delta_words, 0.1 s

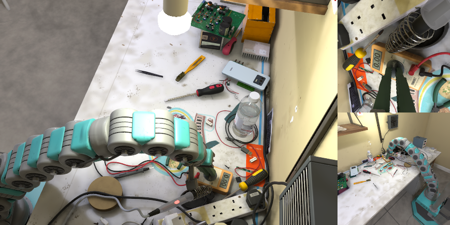R 151 885 448, 40 91 12, -90 36 23, 8. Camera 1690, 3 80 60, 100 -4 0

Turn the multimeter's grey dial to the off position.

R right 1 up 6 tipright 1 open 19
